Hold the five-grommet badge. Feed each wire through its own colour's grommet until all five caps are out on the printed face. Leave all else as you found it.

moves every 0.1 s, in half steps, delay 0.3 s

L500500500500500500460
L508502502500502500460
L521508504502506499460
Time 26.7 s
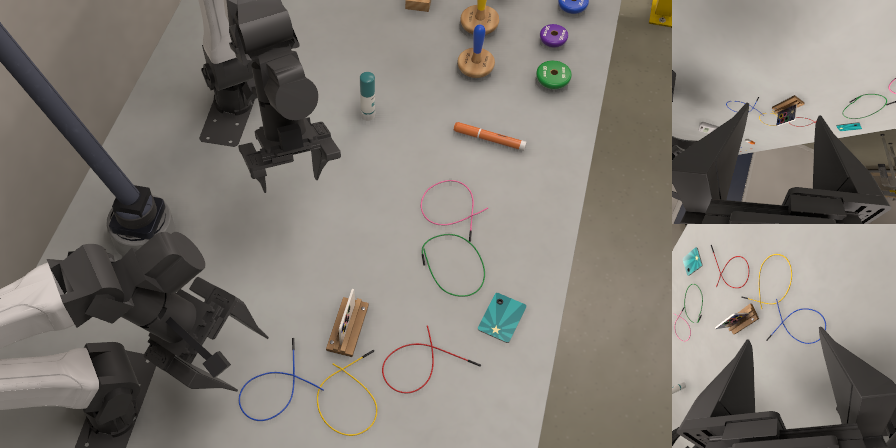C555 R459786397556583504444541428075 L473786471506592461596505527075

L542514505503512501469
L568520504504518500500
L588524504503522498500
L600530509504526500500
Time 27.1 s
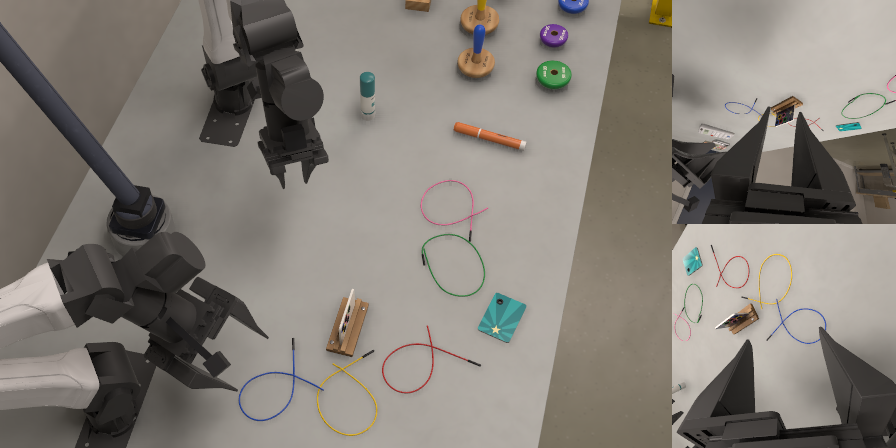C555 R459786397556583504444541428075 L475787471506592462596505526030

L612534509504528500500
L619534509503530501500
L621534508500530500500
L617534510498530501500
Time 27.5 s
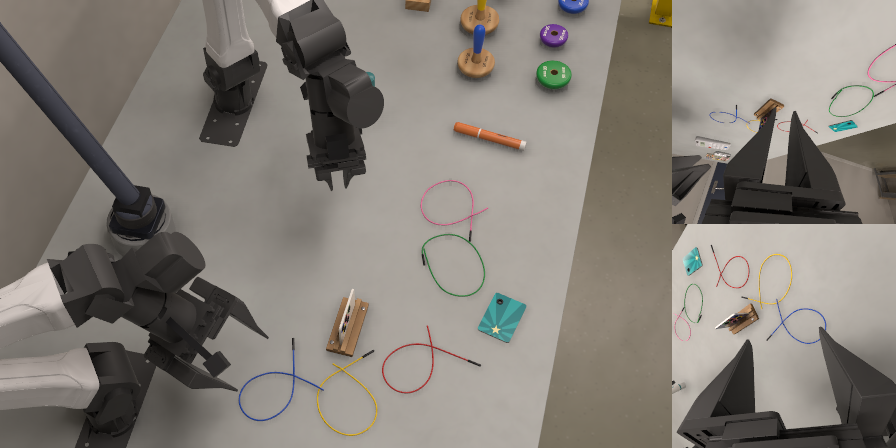C555 R459786397556583504444541428075 L490791472501593464599504513018

L617534510497528502500
L615536507494528501500
L607540505494526501500
L590546503494522501500
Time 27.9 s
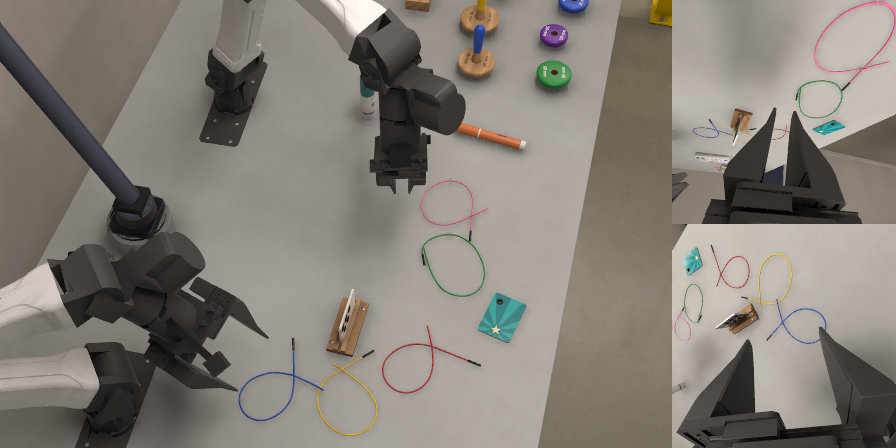C555 R459786397556583504444541428075 L515798474494594466600503492018

L559546502496514500500
L529544502
L510534501
L502522499
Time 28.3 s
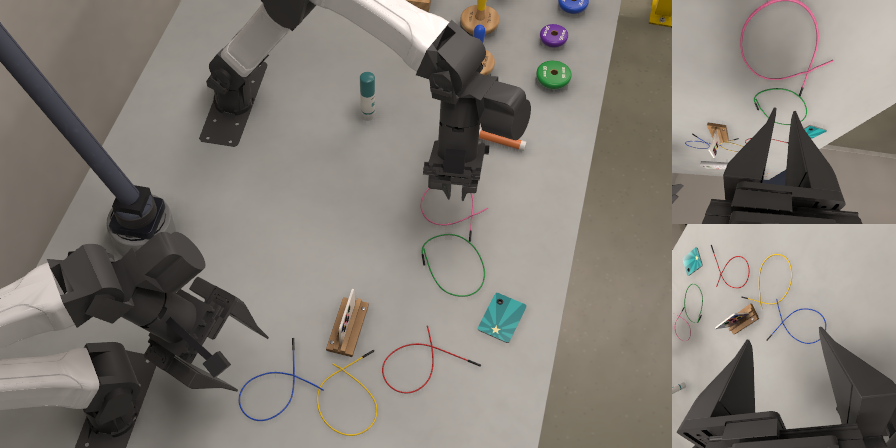C555 R459786397556583504444541428075 L534806475488593464597504477018

hold
hold
L501504497
L505508493497498502500
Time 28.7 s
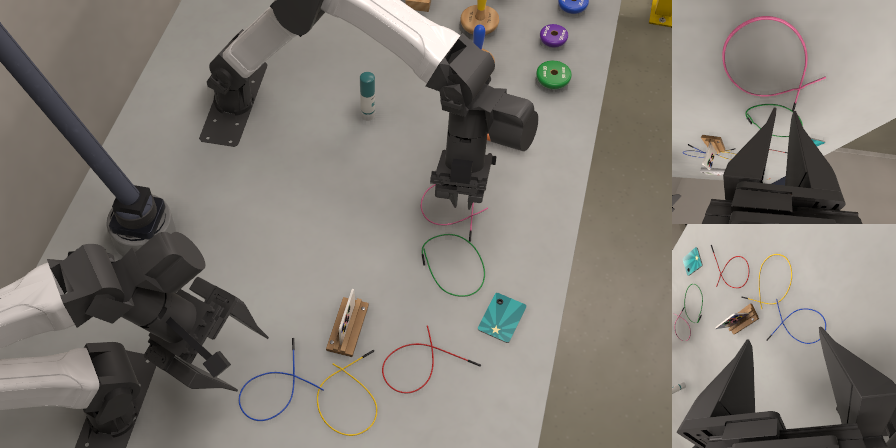C555 R459786397556583504444541428075 L536811475488592464597503476018

L514512487495494503500
L517518481493490504500
L519520482493488504500
L514524487495490503500
L508526493
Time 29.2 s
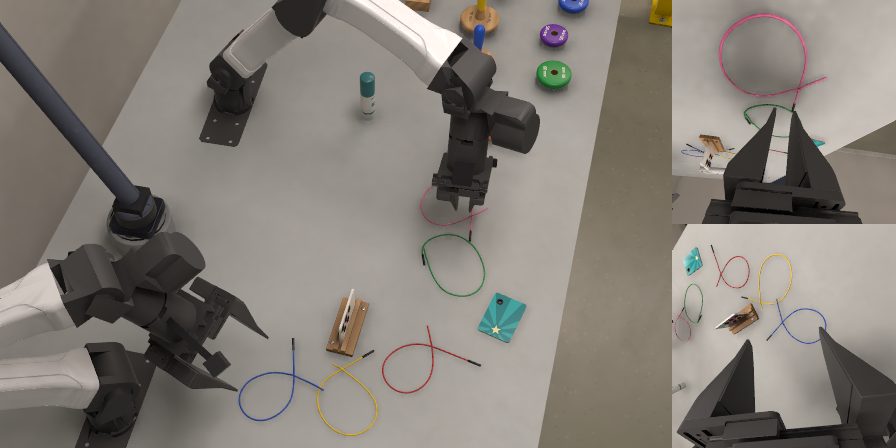C555 R459786397556583504444541428075 L537812474487592463597504477018

L503528498
L502528499
L500520500
hold
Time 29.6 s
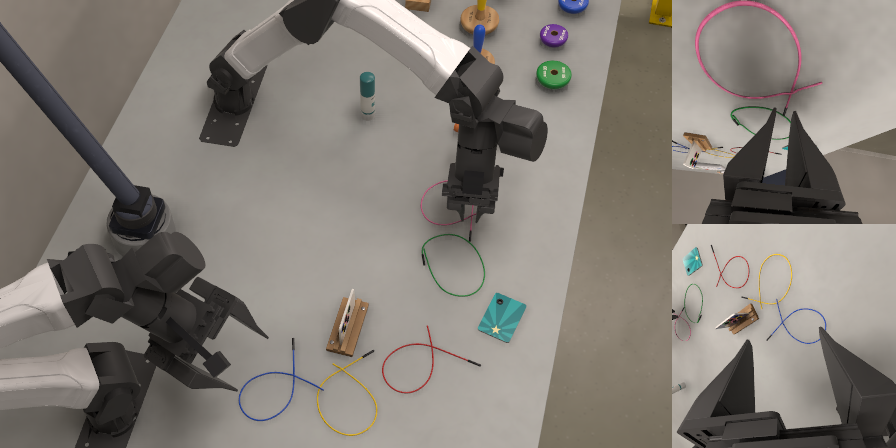C555 R459786397556583504444541428075 L539816472488591459598505483018

hold
L502512499
L502514499
hold
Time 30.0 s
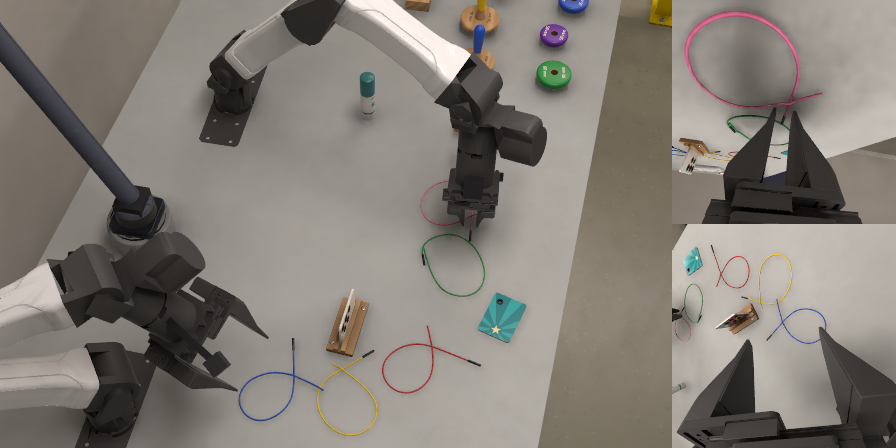C555 R459786397556583504444541428075 L539818472488590459598505483018

hold
L501514502502500499497
L501516502
hold
L503516501502500499497
hold
L507516500501500497497
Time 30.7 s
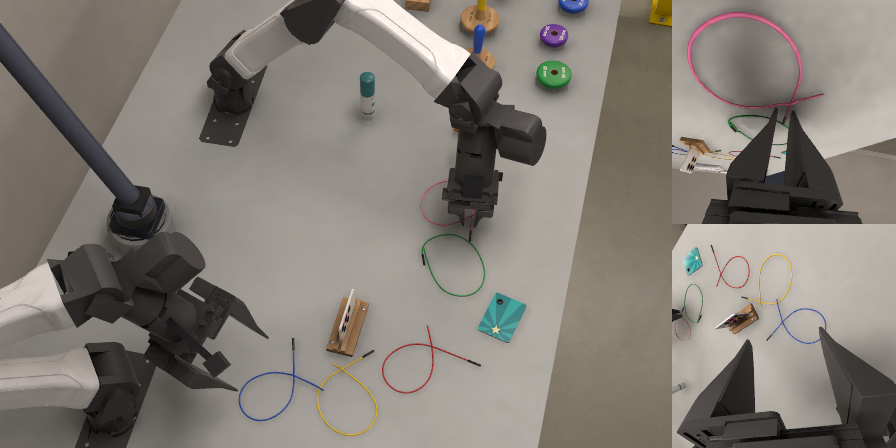C555 R459786397556583504444541428075 L539819472488590459598506483015

hold
L510516501502500496497
hold
L512516500501502495497
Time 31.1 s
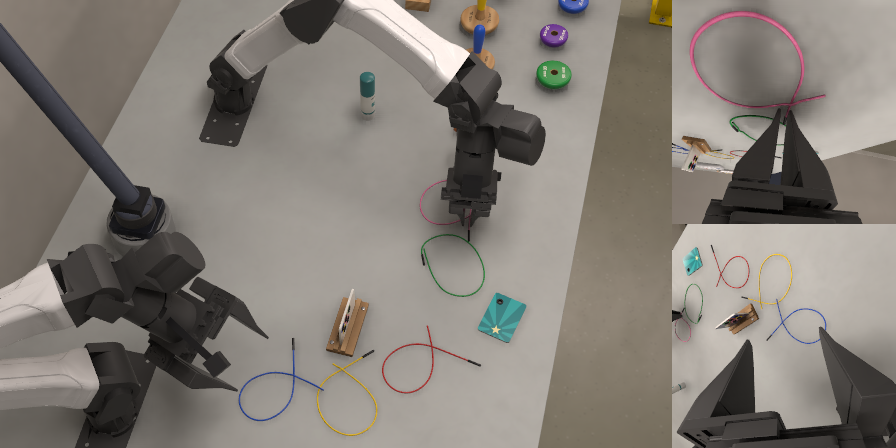C555 R459786397556583504444541428075 L538819472487590458598507483009

hold
hold
L509502499502500496500
L503486498
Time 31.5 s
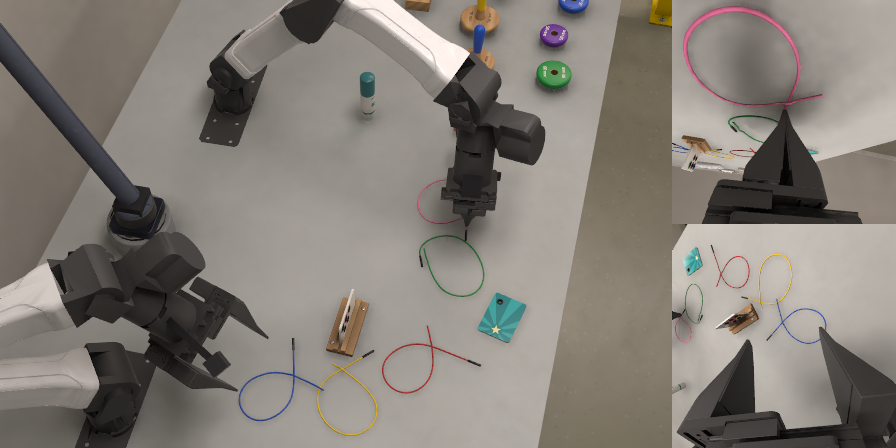C555 R459786397556583504444541428075 L538819472487590458598507483000

L485470495502504499500
L460458491501506502500
L431464485500510500500
L405480479500512500500
L390492479502514499500
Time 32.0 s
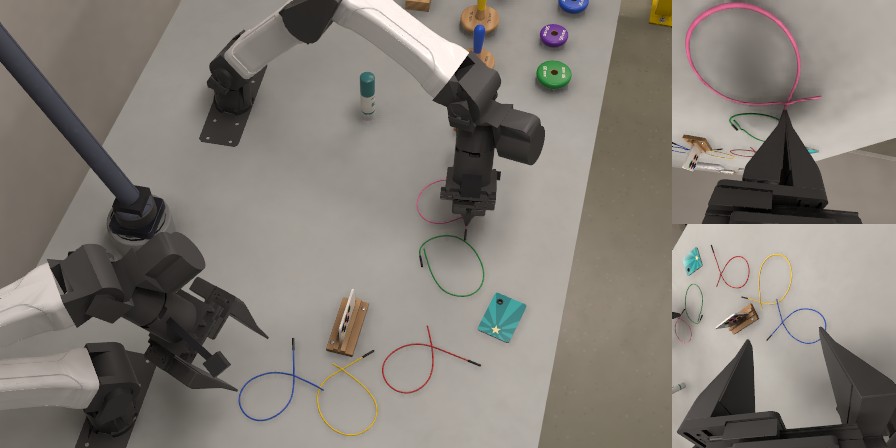C555 R459786397556583504444541428075 L537817471486590459598507483000

L388496480502516499500
L387496478502516499500
L385498474503516501500
L387500473502514499500
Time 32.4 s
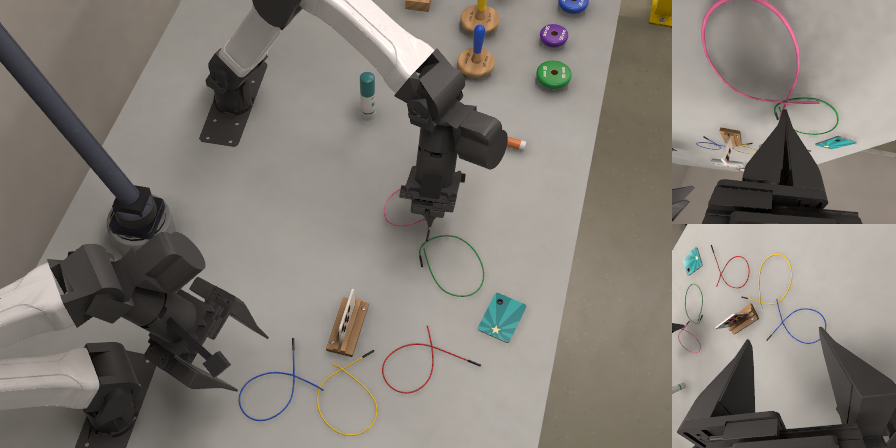C555 R459786397556583504444541428075 L521812468483590460597507475000

L392504473500514500500
L408512477500512500500
L430522483502508499500
L459530489502504499500
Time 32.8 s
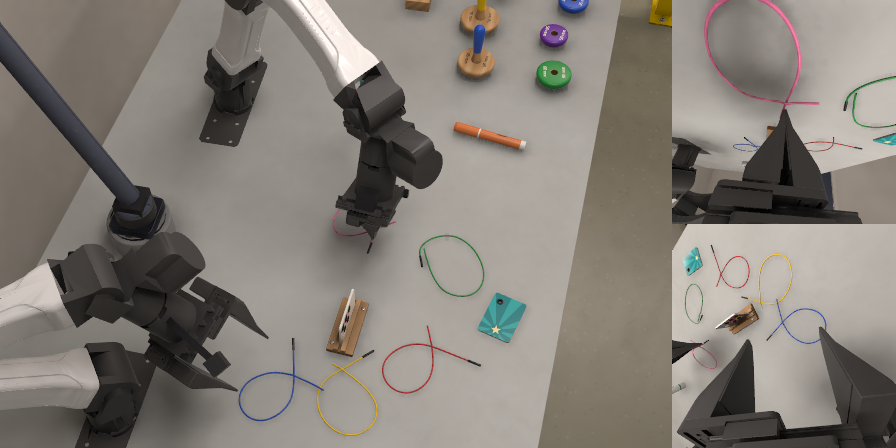C555 R459786397556583504444541428075 L502812464479590462594507465000

L484534496
L499526498
hold
hold
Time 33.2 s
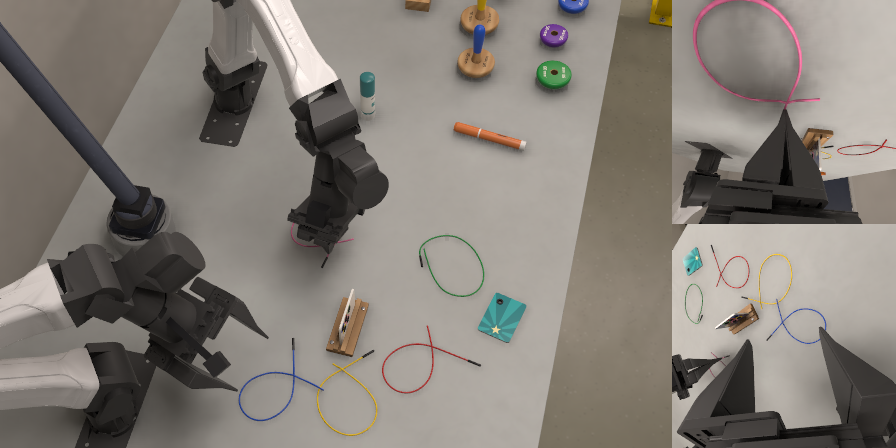C555 R459786397556583504444541428075 L486815460477590464591507458000

hold
R504502502505506501460 L503502501502500499524
R508506502511514503460 L503500501
R517510506520526507460 L501488502
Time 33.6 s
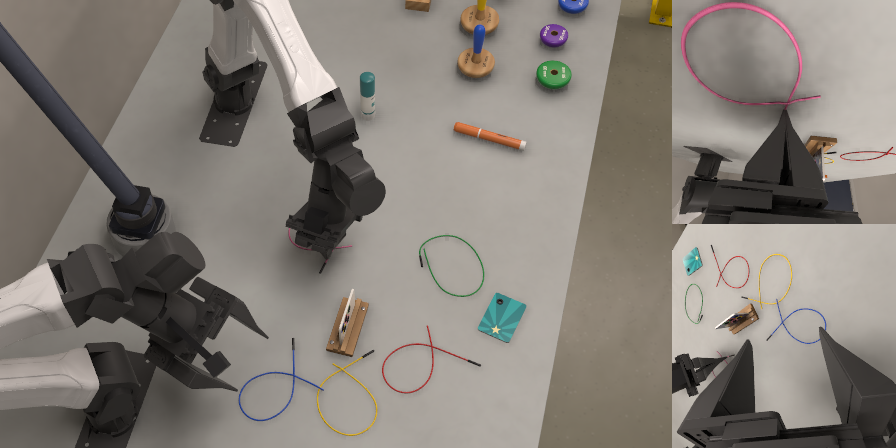C555 R459786397556583504444541428075 L485818459476590464590507458000

R524514509530538508475 L512474493497498495500
R530516512538550510500 L516446484490496499500
R533518513542556512500 L525426471479492503500
R539520514542558512500 L539422452462484511500
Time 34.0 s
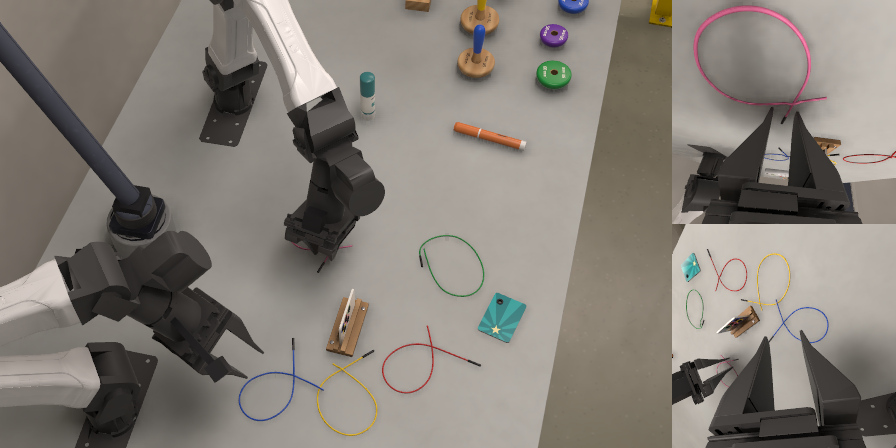C555 R460788397554584504437544436026 L484818460475590465590509458024

R539520514542558512500 L547430438449478516500
R536522514541560515500 L546456432449478516500
R533522513541560515500 L534484436460484512500
R533522513541560515500 L518510452478490506500
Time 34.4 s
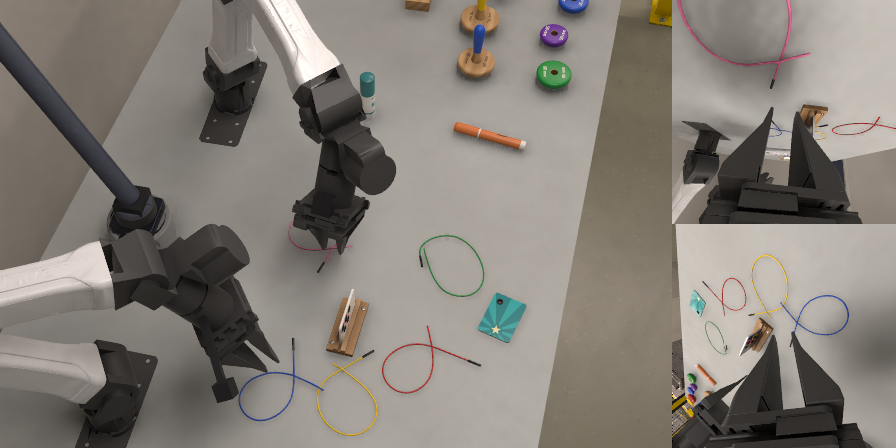C555 R466791399550586508418550473018 L488806454475584452592506462024

R533520513541560515500 L506524466490496503500
R533520513540560516500 L501520481
R533520513538560517500
R533520513538560517500
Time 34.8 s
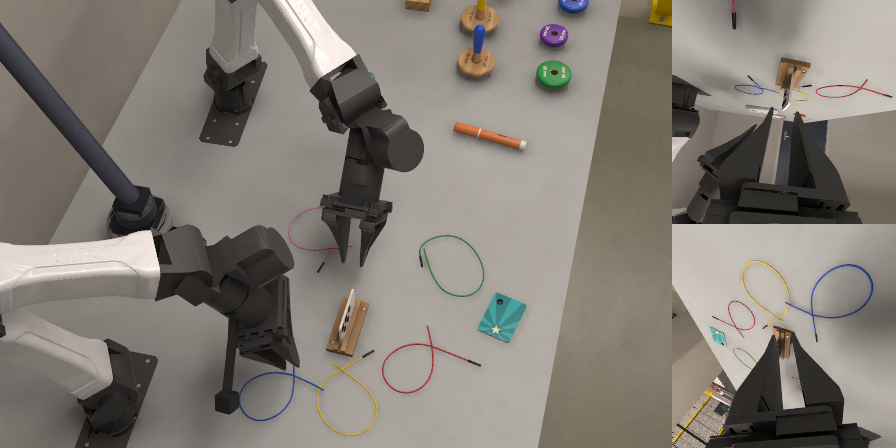C555 R472795401545588512411542519018 L495802443476567430596504471024

R534520515538560517500 L497502499
R533518513536556518500
R529516511532550516500
R522512510525538511500
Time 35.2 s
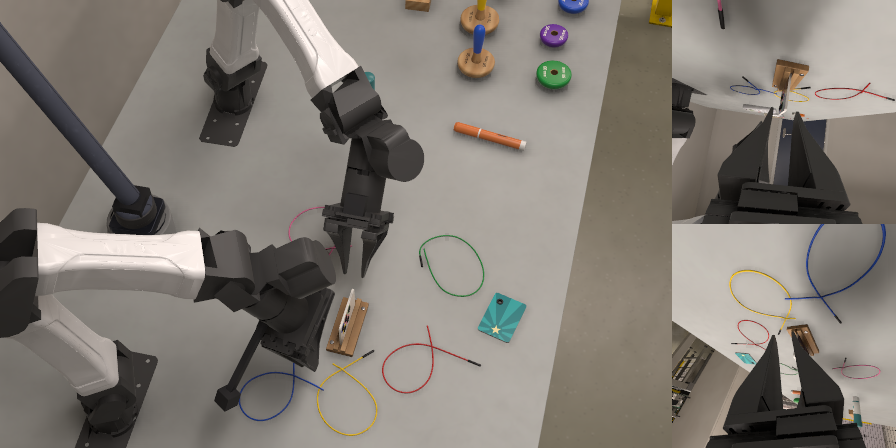C555 R478799403541590517421526556018 L495804441476566429596504471024

R516508507516526507500
R510504506509514504500
hold
hold
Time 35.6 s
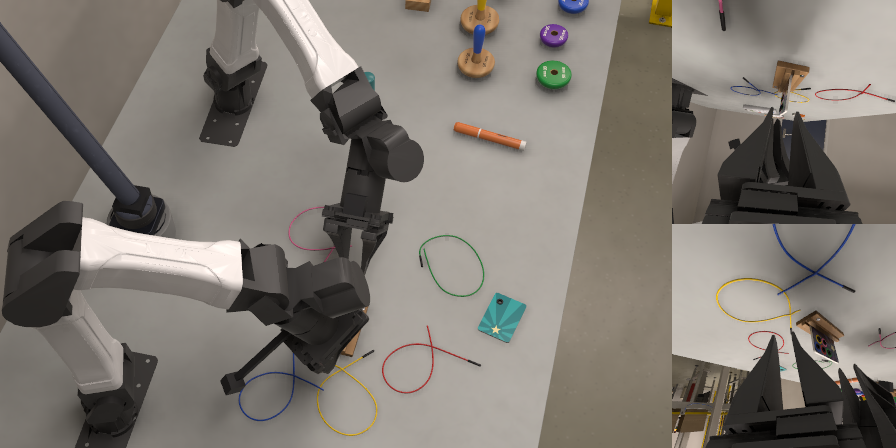C555 R483803405538589523447501585018 L495804441476566429596504471024

hold
L497506488
L494514478
L494520471
